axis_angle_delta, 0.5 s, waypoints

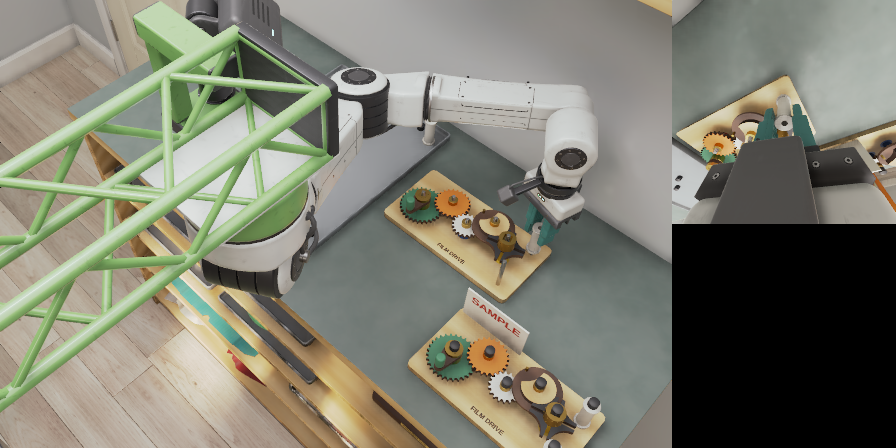R 816 -151 904, 0 0 -100, -29 -96 0, 25. Base. Camera 50 -431 1916, 42 43 -80, 70 -71 -2

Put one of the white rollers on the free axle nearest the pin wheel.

position: -0.1 0.0 -1.4; gripper: 0.0
base: 0.0 0.0 0.0
